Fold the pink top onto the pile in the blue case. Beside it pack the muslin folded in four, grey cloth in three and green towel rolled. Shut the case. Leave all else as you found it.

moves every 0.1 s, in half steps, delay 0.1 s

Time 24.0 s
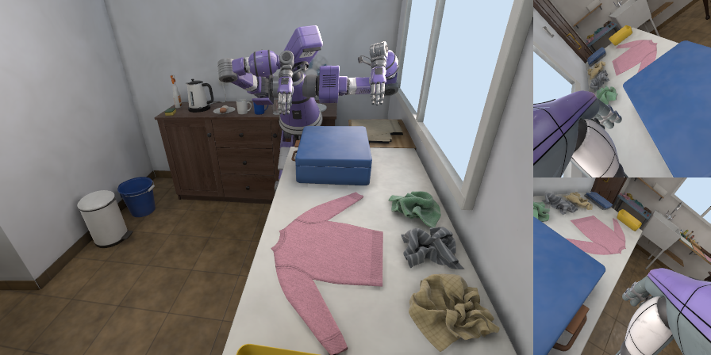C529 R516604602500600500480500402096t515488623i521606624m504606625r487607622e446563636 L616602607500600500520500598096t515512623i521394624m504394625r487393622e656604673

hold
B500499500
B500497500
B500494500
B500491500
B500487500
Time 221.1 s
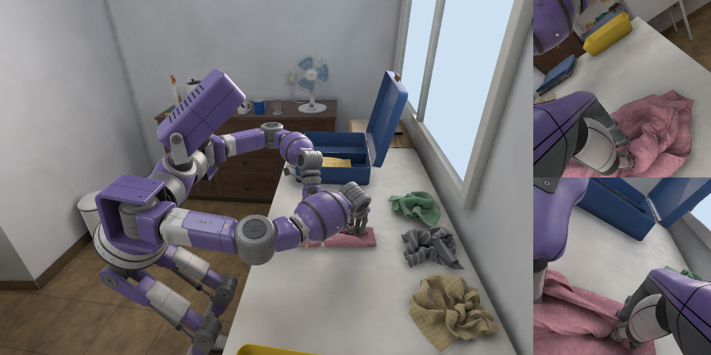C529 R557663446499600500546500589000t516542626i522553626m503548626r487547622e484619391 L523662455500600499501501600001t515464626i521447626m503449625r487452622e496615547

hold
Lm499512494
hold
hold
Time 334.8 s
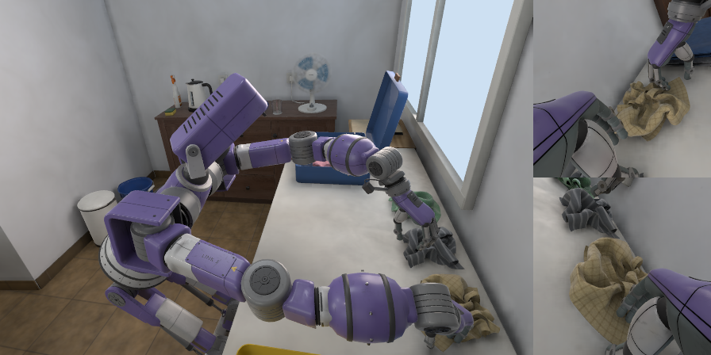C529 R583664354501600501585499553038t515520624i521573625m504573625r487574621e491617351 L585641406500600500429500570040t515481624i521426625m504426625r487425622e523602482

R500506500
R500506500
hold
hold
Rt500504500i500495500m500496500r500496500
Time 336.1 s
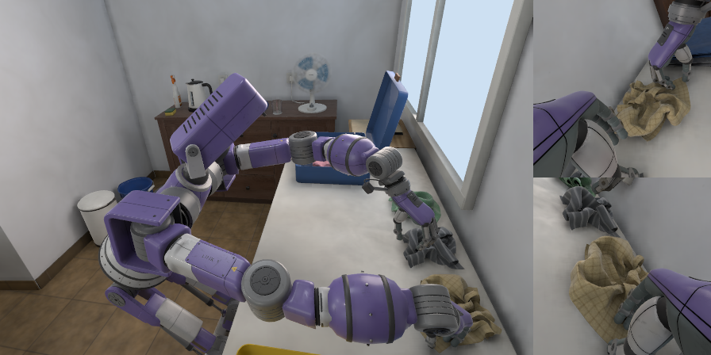C529 R583665354501600501585499553018t515528625i521560626m504561625r487561622e492618351 L585641406500600500429500570040t515481624i521426625m504426625r487425622e523602482

Rt500507499i500494500m500495500r500495500
Rt500508499i500494500m500495500r500495500
R500508500t500507500i500494500m500495500r500495500
Rt500506500i500494499m500495500r500495500
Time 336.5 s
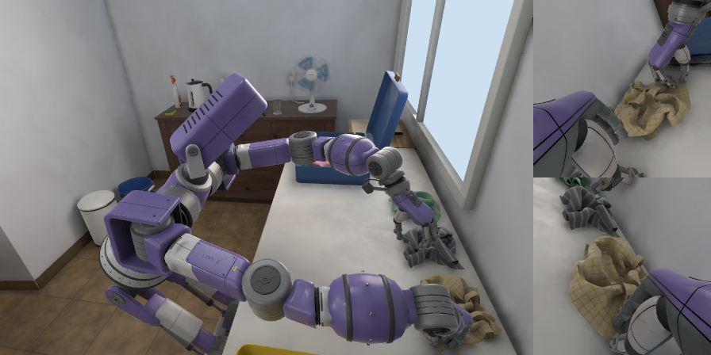C529 R583665354501600501585499553005t515534625i521553626m504555625r487555622e492618351 L585641406500600500429500570040t515481624i521426625m504426625r487425622e523602482

Rt500507500i500493499m500495500r500495500
Rt500508499m500494500r500495500
Rt500509499m500494499r500495500
Rt501509499
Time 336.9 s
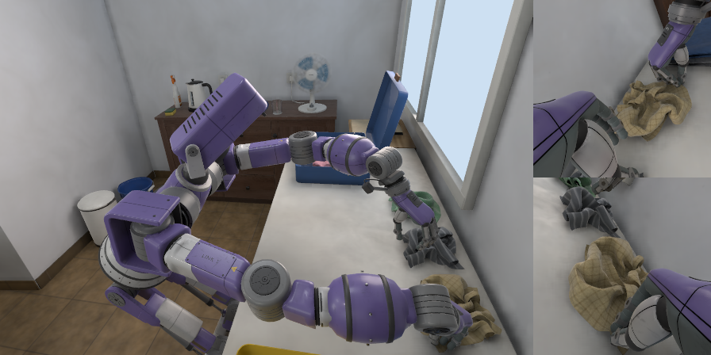C529 R583665354501600501585499553000t514538626i521548625m504548626r487549622e491618351 L585640406500600500429500570040t515481624i521426625m504426625r487425622e523602482

R501508498t501509499
Rt502516494i500494497m501496498
Rt503530487i498485493m501492496
R502506501t505541479i497478489m501489494
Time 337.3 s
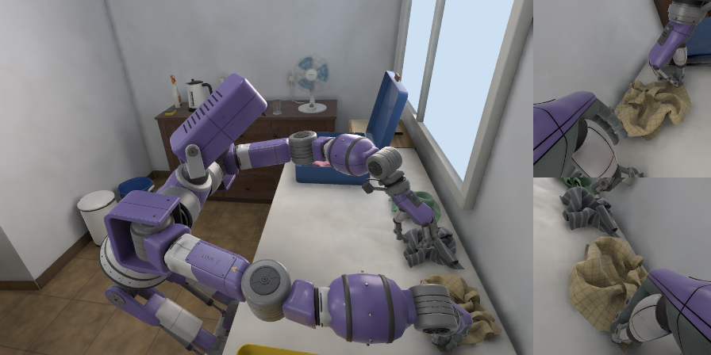C529 R583665353501600501585499553000t514543625i522548625m504547625r487547622e492618351 L585641406500600500429500570040t515481624i521426625m504426625r487425622e523602482

hold
R500506500
Rt506534481
R499506497500498500500i496478488m500490494
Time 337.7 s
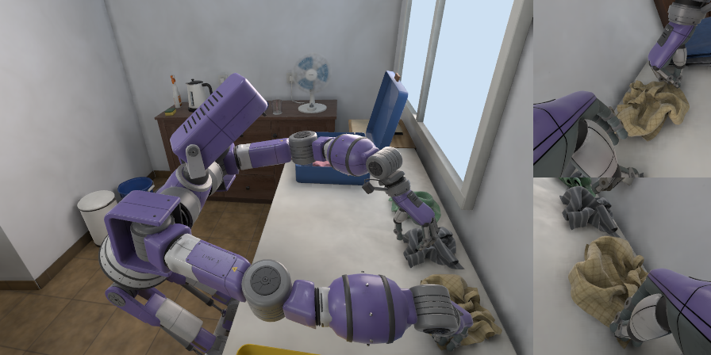C529 R583665354501600501585499553000t514547624i522548625m505546625r487547622e491618351 L585640406500600500429500570040t515481624i521426625m504426625r487425622e523602482

R501508498
R500508500500500500500
hold
hold
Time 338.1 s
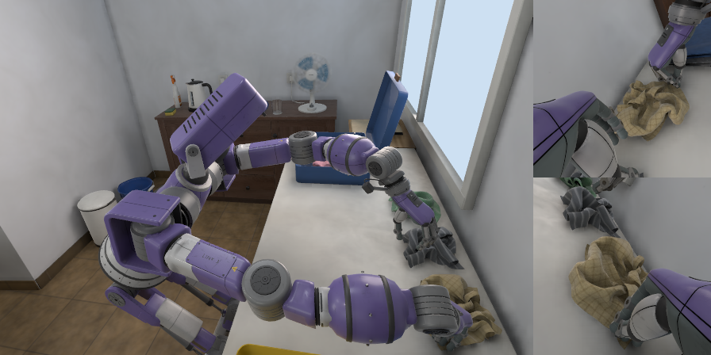C529 R583665354502600501584498554000t513547624i522548625m504546625r487547622e492618352 L585640406500600500429500570040t515481624i521426625m504426625r487425622e523602482

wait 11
R498490499 L497500503499502497500
R496472499501502498500 L492500506497502497500
R494450500503504497500 L487500508495504496500
R491438501503504497500 L482500509494504494500
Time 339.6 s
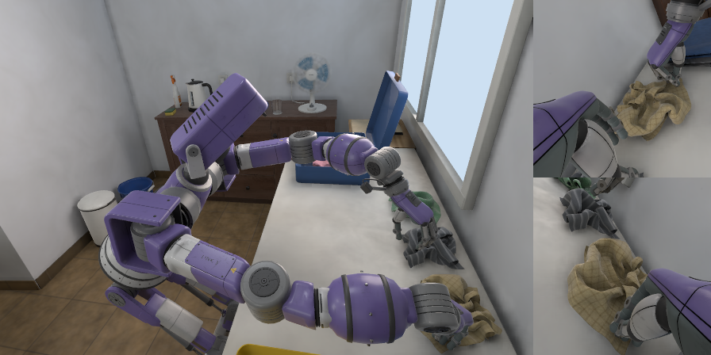C529 R583662354502600501585498553000t513548624i522548625m504546625r487547622e489617348 L584640407502600498430502571040t515481624i521426625m504426625r487425622e523602486

R491434503503504497500 L480502511494504494500
R491434503503504497500t502496500i499502500m500504500r500504500 L482502511494504494500
R491436503504504495500 L482502509493504496500
R489434503504506493500i499500500e477472472 L484500510495504496500
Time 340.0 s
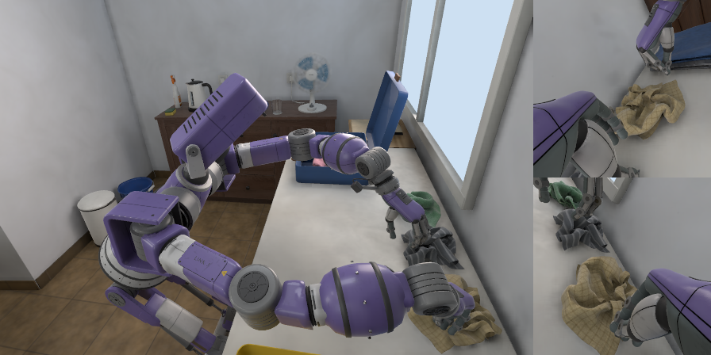C529 R581648354505600503586494550000t514546624i522552626m504548625r487549622e486612343 L580640408506600494432509573040t515481624i521426625m504426625r487425622e522604494

R486436504505508491500t504523489i498484493m500495497 L482500511497504497500
R486436506505506491500t503522490i498485494 L482500511495504496500
R485438508505506491500t502510496i497492497m500499500 L484502512495502496500
R484436510505506491500t500499500i497499500m500501501 L486500510495502496500
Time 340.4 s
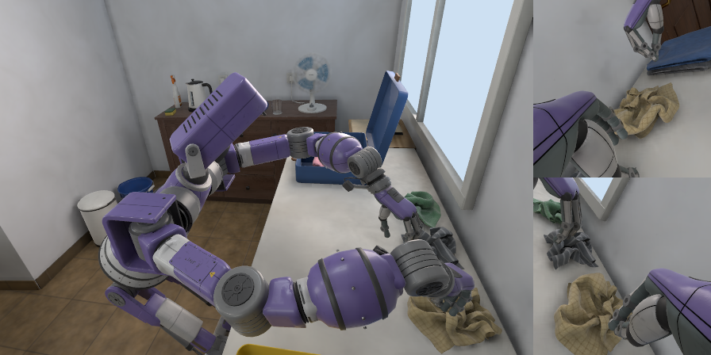C529 R578634355511599506588487546000t514549622i523550626m504548624r487551622e481608337 L577641411509599490434514574040t515481624i521426625m504426625r487425622e521605500

R484438512505506491500t500496501i499499500m500502501 L484500510497504497500
R482438511505506491500t500496500 L484500510497504497500
R482440511505508491500m499502501 L484500510495504496500
R482440511505508491500 L486500510495504496500e492496527
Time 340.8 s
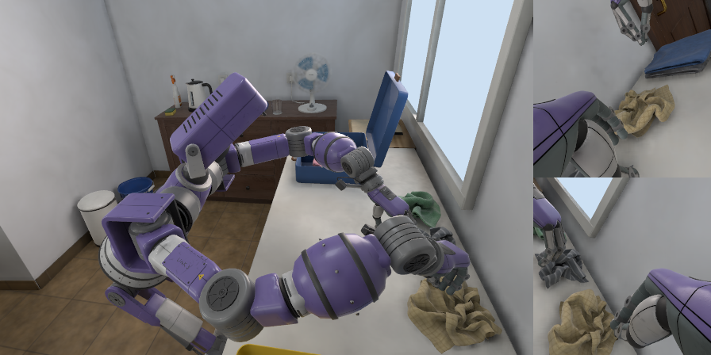C529 R575621358518598508589480541000t514546622i522552626m504549625r487551622e476604333 L574640413512598487436518575040t515481624i521426625m504426625r487425622e520606505

R484450512502504492500t500500499 L489500509e494498519
R487464508502502494500i500499500 L491500508498502499500e495500515
R494482505503502499500t501500500
hold
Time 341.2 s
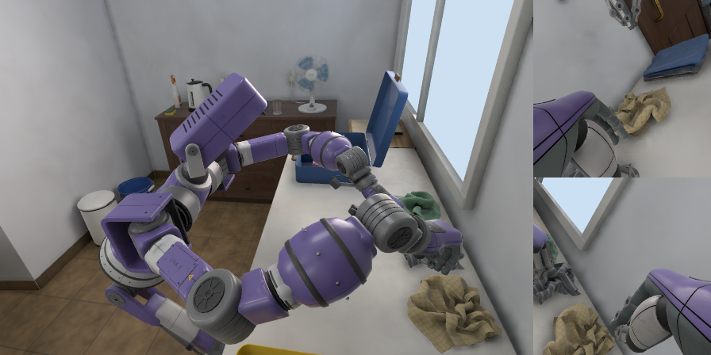C529 R572612360524597509589474537000t513545622i522551626m503550625r487551622e474602331 L571641414513598484438520576040t515481624i521426625m504426625r487425622e519606508

R500500500500500500500i500499500
Rt501500500
hold
hold
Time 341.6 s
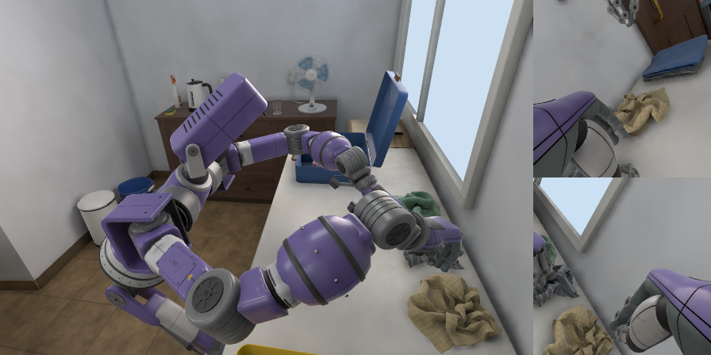C529 R572611360524597510589474537000t513545622i522551626m503550626r487551622e474602331 L571641414513598484438520576040t515481624i521426625m504426625r487425622e519606508

B501499500
B503498500
Rt501500499i501501500 B505496500
B508494500
B509492500
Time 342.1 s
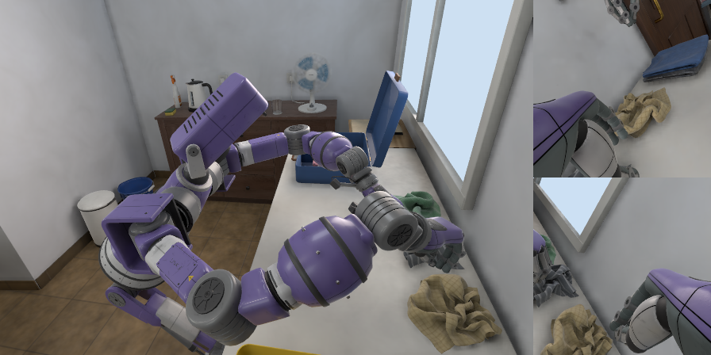C529 R573611359524597509589474537000t513544622i523550625m503551626r487551622e475602329 L572641413513598484438520576040t515481624i521426625m504426625r487425622e521606506

Rt501501500m500499500 B511491500
B511490500
Rm501499499 B512490499
B512491499
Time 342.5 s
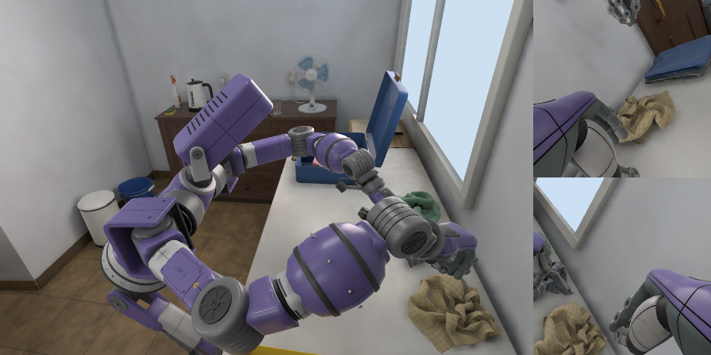C529 R577612354524597510589475537000t513543622i523548625m503550626r487551622e479602324 L576641408513598484438520576040t515481624i521426625m504426625r487425622e524606501

B511491500
Rt501501499 B510492500
B509492500
B507494500
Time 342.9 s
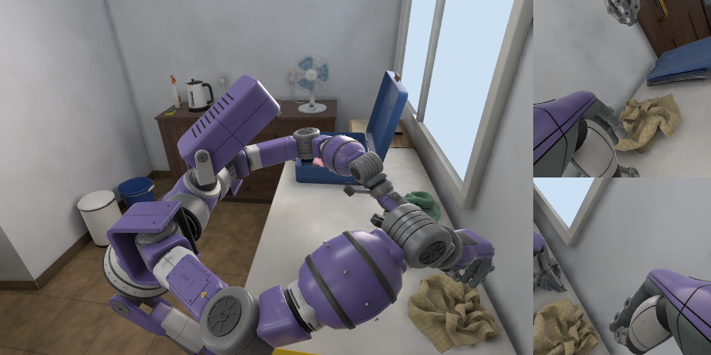C529 R580612349524597510589474537000t513543622i523548625m503551625r487551622e482602320 L580641403513598484438520576040t515481624i521426625m504426625r487425622e528606497

B506495500
Rm500499500
hold
Rm500498499
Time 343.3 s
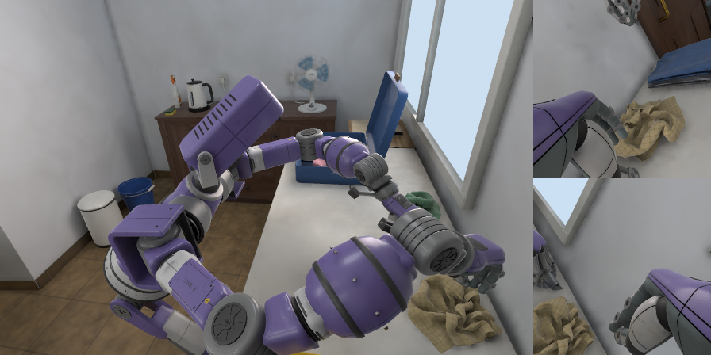C529 R582612347524597510589475537000t513543622i523548625m503551626r487551622e484602318 L581641401512598484438520576040t515481624i521426625m504426625r487425622e529606495

hold
hold
hold
R499508502497492501500t501500500i501506502m500500499r500501500
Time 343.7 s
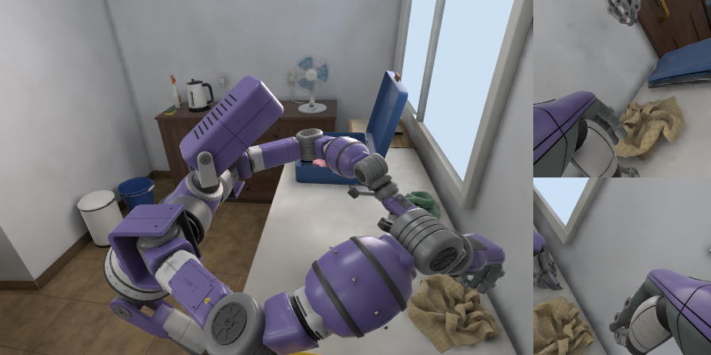C529 R582612347524597510589474537000t513543622i523548625m503550625r487551622e484602318 L581641401513598484438520576040t515481624i521426625m504426625r487425622e529606495

R497516501496484505500t500491502i502511503m499508501r500509501
R499526504496478507500t500480502i501522503m500515501r500514501
R499532504493476508500t500477501i500522501m500521501r501517500
R500540506491474508500i499517499m501515500r501511499
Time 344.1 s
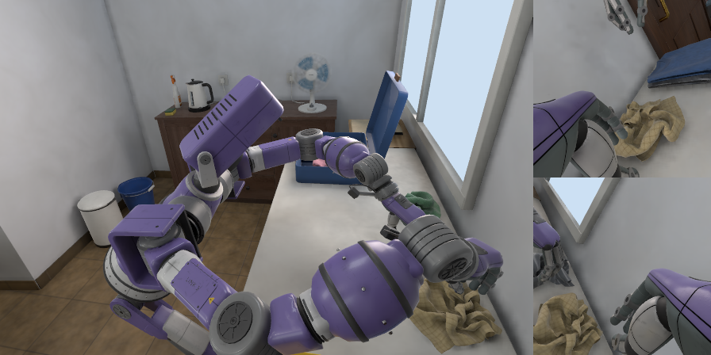C529 R581616348518598509584480550026t513525624i524567629m503565626r487564623e486603320 L581641401513598484438520576040t515481624i521426625m504426625r487425622e529606495

R500544506491472508500t501493500i499509498r500509499
R501550509493472510500i499503498
R501550509493474510500t501500501i499500499
R503554509493474508500i499499499
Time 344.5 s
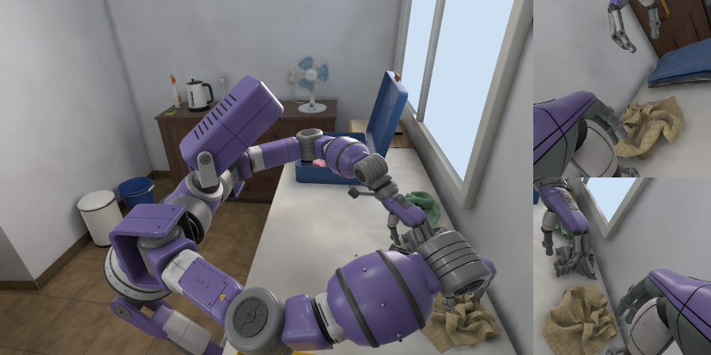C529 R581626349510599506574489567041t514518624i522575626m503573626r488573622e491606325 L581641401513598484438520576040t515481624i521426625m504426625r487425622e529606495

R503556509493474508500t501501500r500501500
R505560512491472508500
R504562514491474508500i499499500
R504564514491474510500t501501501
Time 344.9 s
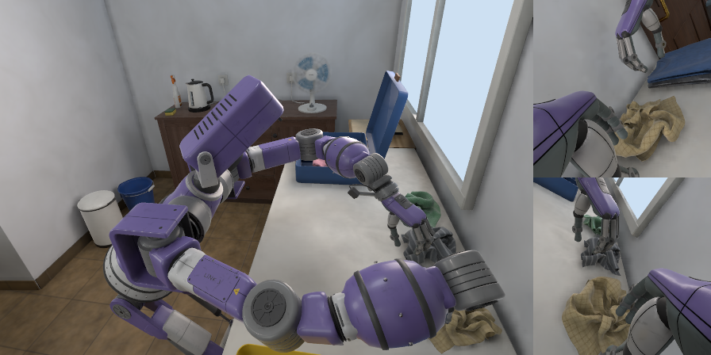C529 R581639351504600502560496580039t515519624i522574626m503573626r487574622e497609332 L581641401513598484438520576040t515481624i521426625m504426625r487425622e529606495

R505564512493476508500
R506572514496482505500
R508576515
R508566513
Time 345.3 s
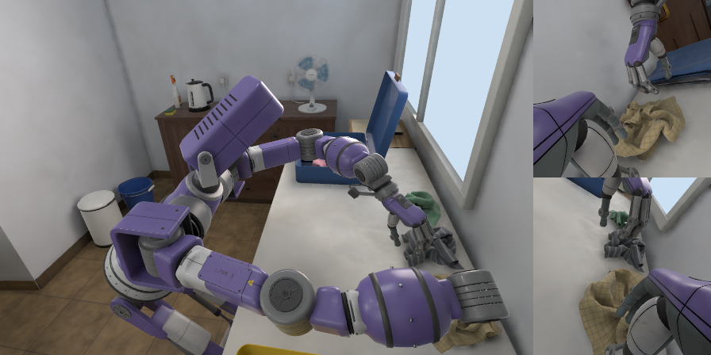C529 R582652354499600499549501587038t515520625i521573626m503573626r487574622e502612339 L581641401513598484438520576040t515481624i521426625m504426625r487425622e529606495

R507550511498500499500
R505526506
hold
hold
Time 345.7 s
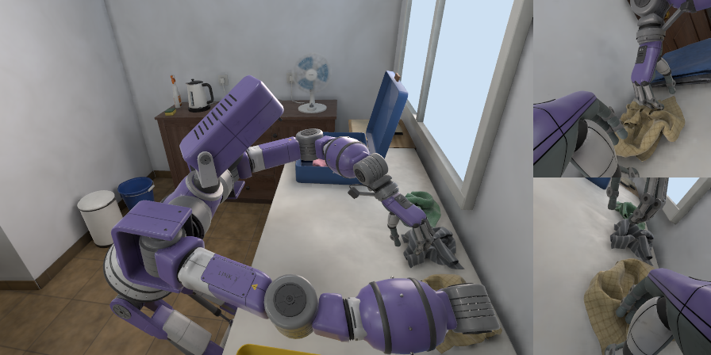C529 R583660356499600498549502587038t515520625i521573626m503573626r487574622e503617341 L581641401513598484438520576040t515481624i521426625m504426625r487425622e529606495

R501508503
R502516507e502502501
R501520509e502504501
R502516507e501506503
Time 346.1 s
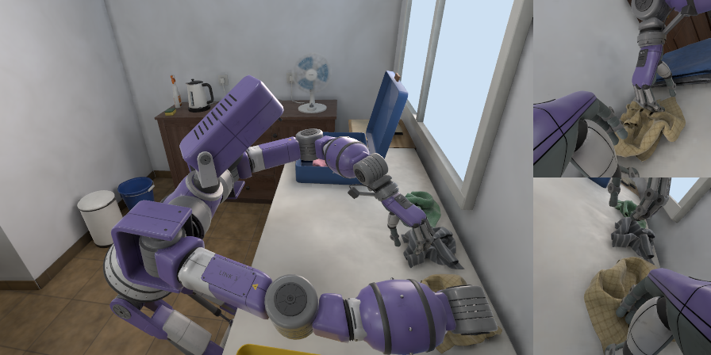C529 R584663356499600498549502587038t515520625i521573626m503573626r487574622e503618341 L581641401513598484438520576040t515481624i521426625m504426625r487425622e529606495

R501512504e503506503
Re502502501
R500500500
R500500500499500502500
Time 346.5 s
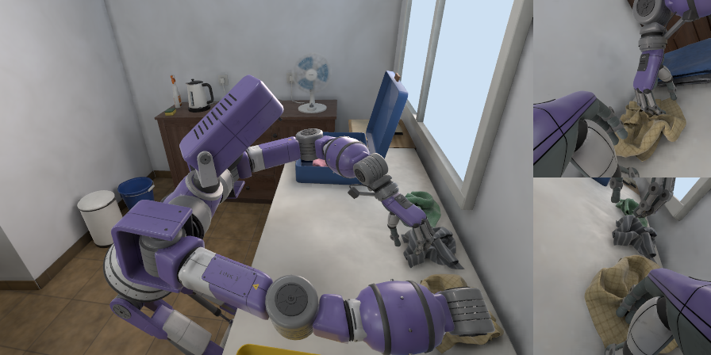C529 R584665357499600498549502587038t515520625i521573626m503573626r487574622e503618341 L581641401513598484438520576040t515481624i521426625m504426625r487425622e529606495

hold
hold
hold
R500502500
R500504500
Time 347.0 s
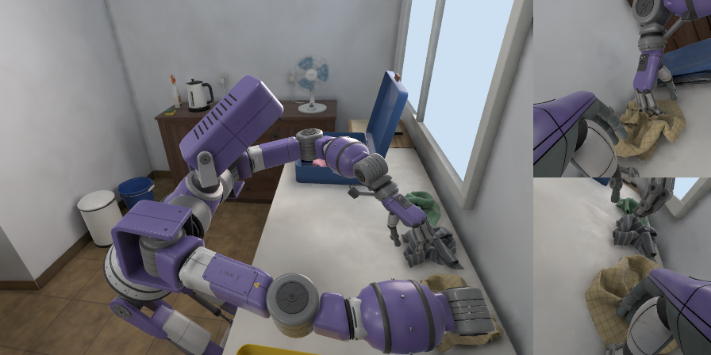C529 R584664357499600498549502587038t515520625i521573626m503573626r487574622e503618342 L581641401513598484438520576040t515481624i521426625m504426625r487425622e529606495

R500506500
R500506500m501501500
hold
R501506498
R501508498i500500499m500501500
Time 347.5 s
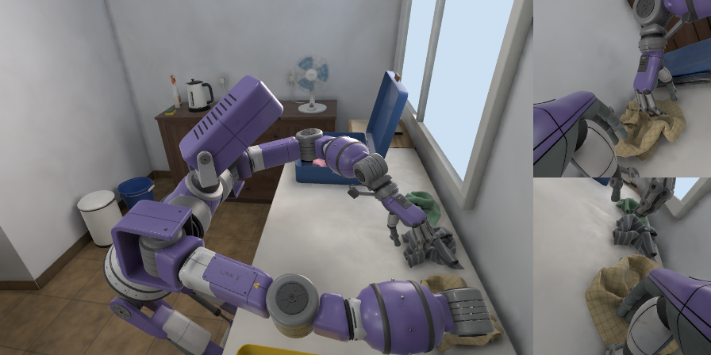C529 R584665357499600499549502587038t515520625i521573626m504573625r487574622e503618342 L581641401513598484438520576040t515481624i521426625m504426625r487425622e529606495

hold
Rm500502500
hold
Ri500501500
Rt500506500i500497501m500497501r500496500
Rr500495500
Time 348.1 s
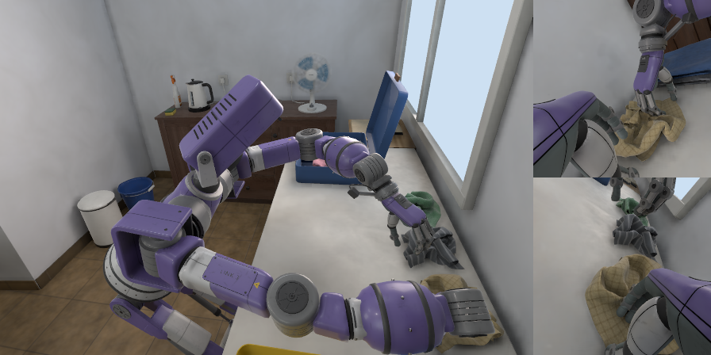C529 R584665357499600498549502587036t515521625i521573625m504572625r488573622e503618343 L581641401513598484438520576040t515481624i521426625m504426625r487425622e529606495

R498508499t500506499i500496500m500496500r500495500
Rt500506500i500494500m500495500r500495500
Ri500494500m500495500r500495500
Rt500504500m500495500r500495500
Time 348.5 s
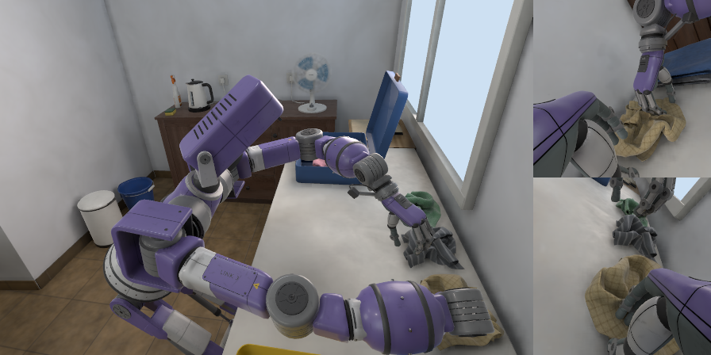C529 R584665358499600499549501587023t516529625i521568626m504567625r488566622e503619342 L581641401513598484438520576040t515481624i521426625m504426625r487425622e529606495

Rt499504500i500494500m500495500r500495500
R499510496t499505500i500494500m500495500r500495500
Rt500505500i500494500m500495500r500495500
R499510497t500505500i500494500m500495500r500495500
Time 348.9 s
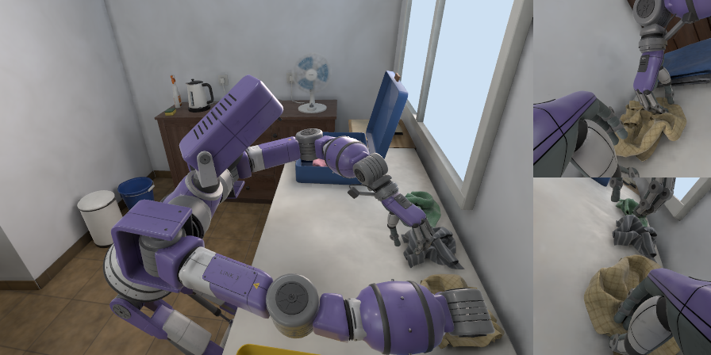C529 R584665357499600499549501587013t515534625i521562626m504561625r487561622e503619342 L581641401513598484438520576040t515481624i521426625m504426625r487425622e529606495

Rt500505500i500494500m500495500r500495500
Rt500505500i500494500m500495500r500495500
Rt500506500i500493500m500495500r500495500
R499508497t500507500i500493500m500495500r500495500
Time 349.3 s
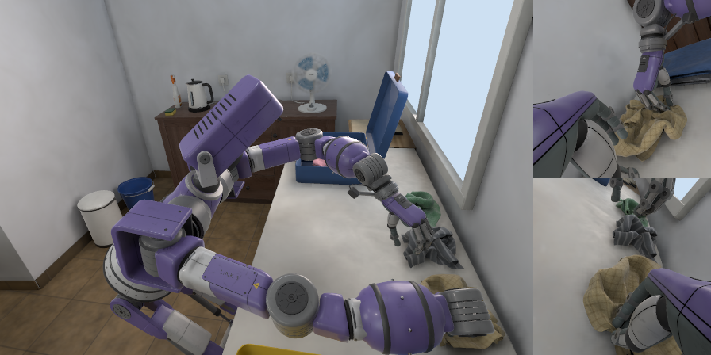C529 R584665357499600499549501587000t515539625i521555626m504554626r487553622e503619342 L581641401513598484438520576040t515481624i521426625m504426625r487425622e529606495

Rt500507499i500492498m500494500r500495500
Rt500503499m500493499r500495500
Rt501516494i499490496m500495497
Rt503531487i498483493m500492495
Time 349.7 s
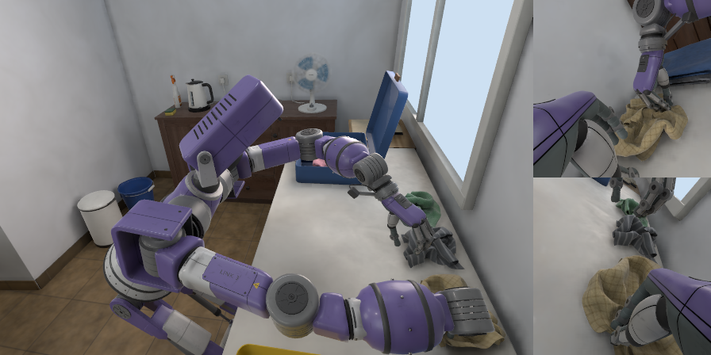C529 R584665358499600498549502587000t515538626i521552626m504551626r487548622e503618342 L581641401513598484438520576040t515481624i521426625m504426625r487425622e529606495

Rt505543478i497477488m501489493
hold
Rt505537480
Ri497480490
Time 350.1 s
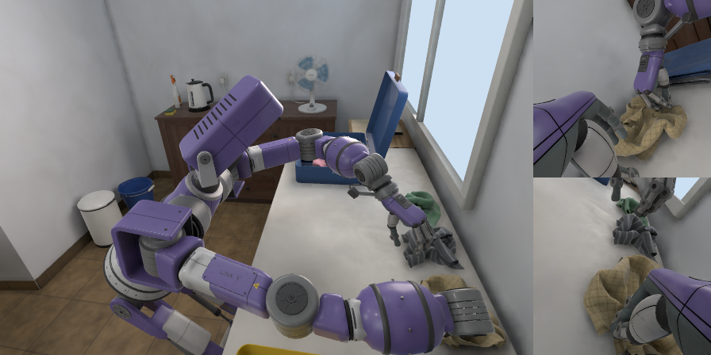C529 R584665357499600498549502587000t515545624i522548625m505553626r487547622e503618342 L581641401513598484438520576040t515481624i521426625m504426625r487425622e529606495

hold
R500510500
hold
R500508500
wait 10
R500510500
hold
hold
R499496497502502501500
R497480497502504501500
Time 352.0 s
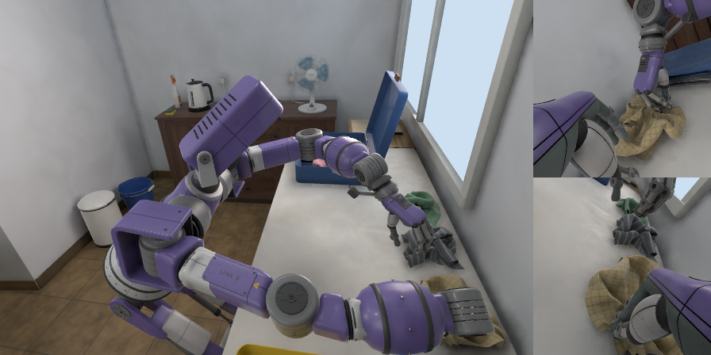C529 R584665357499600498549502587000t514545624i522549625m505553626r487547622e503618342 L581640401513598484438520576040t515481624i521426625m504426625r487425622e529606495

R494462498503506499500i497479489
R494452498501506498500
R494456498501506498500
R496468499502504501500
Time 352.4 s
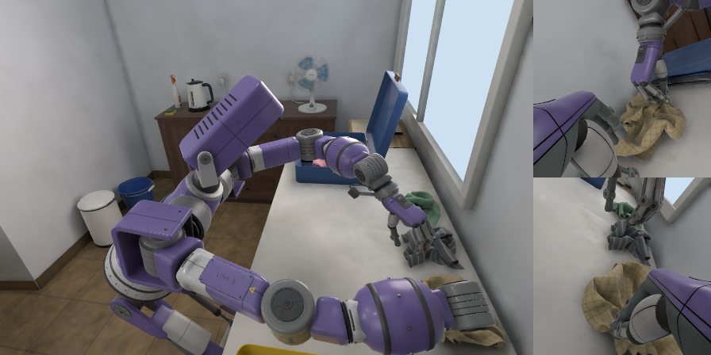C529 R583657357500600499553501585000t514545624i522549625m506553626r487547622e500616337 L581640401513598484438520576040t515481624i521426625m504426625r487425622e529606495

R498484499502502501500
R500494500
hold
hold
hold
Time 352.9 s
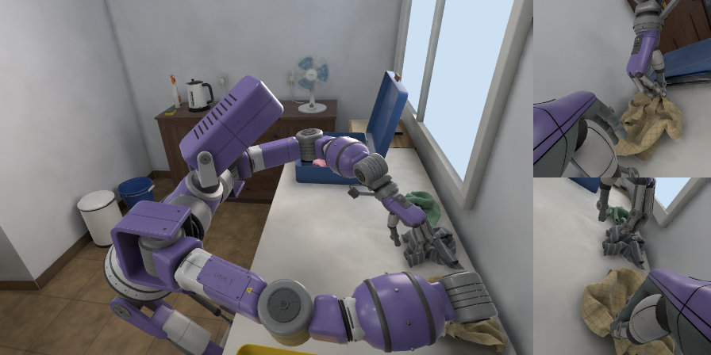C529 R583654357500600500554500584000t514546624i522549625m506553626r487547622e500615337 L581641401513598484438520576040t515481624i521426625m504426625r487425622e529606495

R496482501501504498500
R493464502503508497500
R489446501506512494500
R487438502508516494500
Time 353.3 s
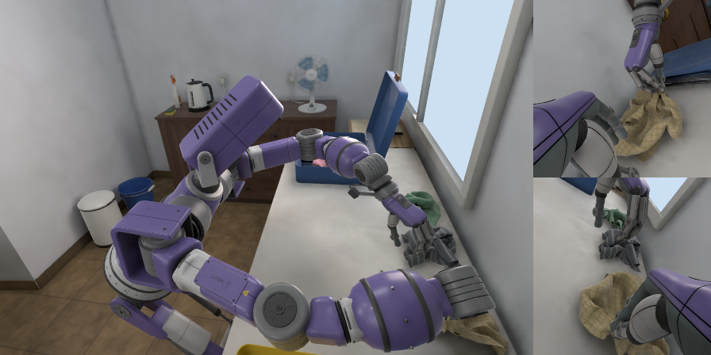C529 R581648357502600502558497581000t514545624i522549625m506553626r487547622e497614332 L581641401513598484438520576040t515481624i521426625m504426625r487425622e529606495

R487434502508516494500e471478464
R486432504506516494500e476478469
R486434504506514494500e479480474
R487432502508514494500e479482479
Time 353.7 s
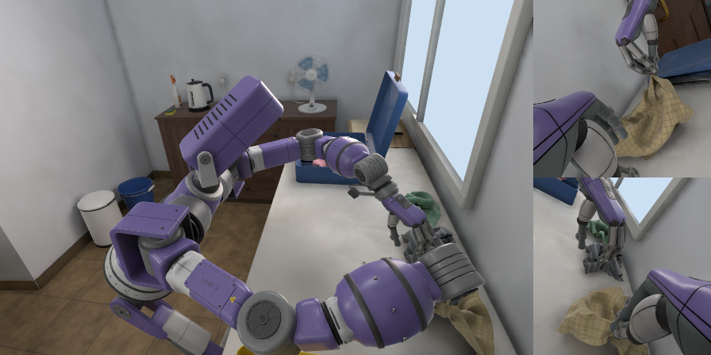C529 R579634358507600506567490574000t514546624i522549625m506553626r487547622e492610326 L581641401513598484438520576040t515481624i521426625m504426625r487425622e529606495

R487434502508516494500e481476479
R487434502506516494500
R486434504506516494500
R489434503508514494500
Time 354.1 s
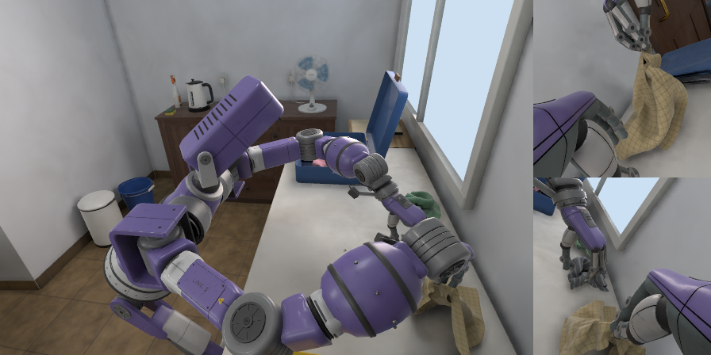C529 R576620359513599510574484565000t514546624i522549625m506553626r487547622e488606322 L581641401513598484438520576040t515481624i521426625m504426625r487425622e529606495

R491444503506512494500
R491458501504510495500
R496478501
hold
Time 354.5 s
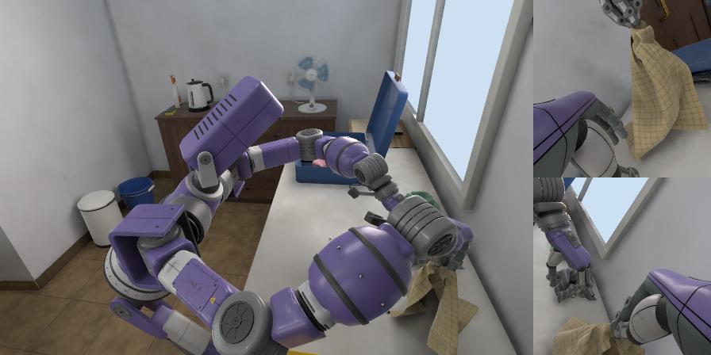C529 R574610359517598512578479559000t514546624i522549625m506553626r487547622e486603320 L581641401513598484438520576040t515481624i521426625m504426625r487425622e529606495

hold
hold
hold
hold
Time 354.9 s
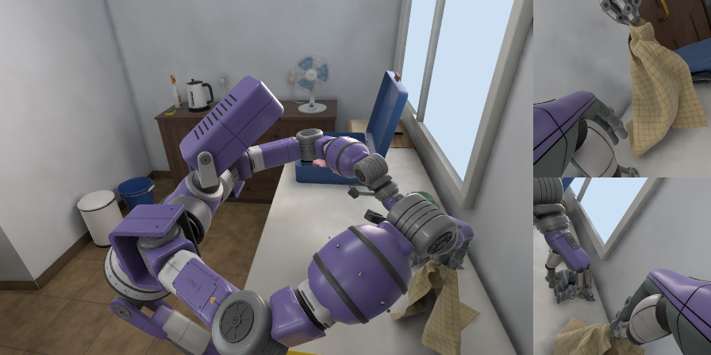C529 R575610359517598512578479559000t514546624i522549625m506553626r487547622e486603321 L581641401513598484438520576040t515481624i521426625m504426625r487425622e529606495

hold
hold
hold
hold
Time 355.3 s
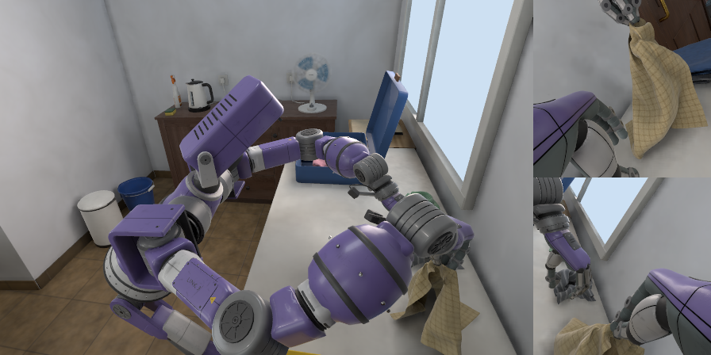C529 R575611359517598512578479559000t514546624i522549625m506553626r487547622e486603321 L581641401513598484438520576040t515481624i521426625m504426625r487425622e529606495

hold
hold
hold
hold
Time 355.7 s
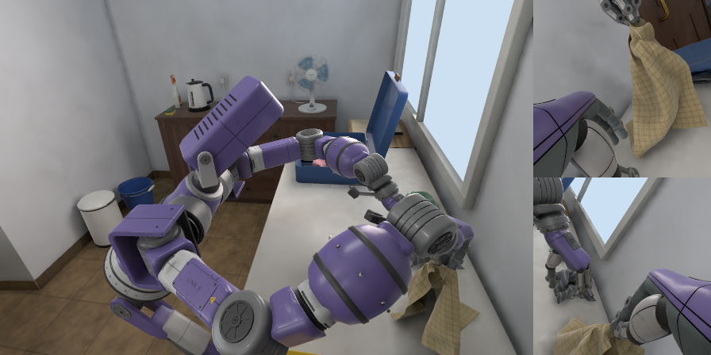C529 R575611359517598512578479559000t514546624i522549625m506553626r487547622e486603321 L581641401513598484438520576040t515481624i521426625m504426625r487425622e529606495

hold
hold
hold
hold
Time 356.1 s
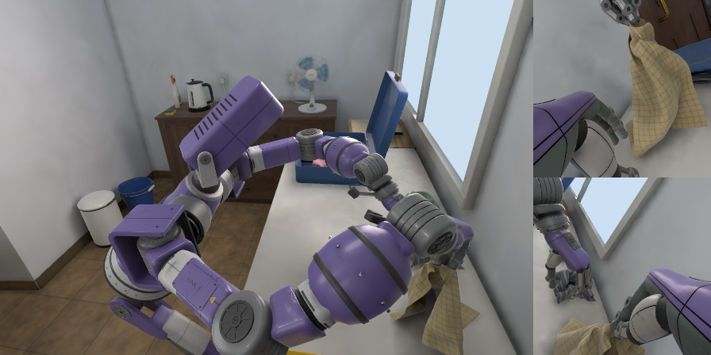C529 R575611359517598512578479559000t514546624i522549625m506553626r487547622e486603321 L581641401513598484438520576040t515481624i521426625m504426625r487425622e529606495

hold
hold
hold
hold
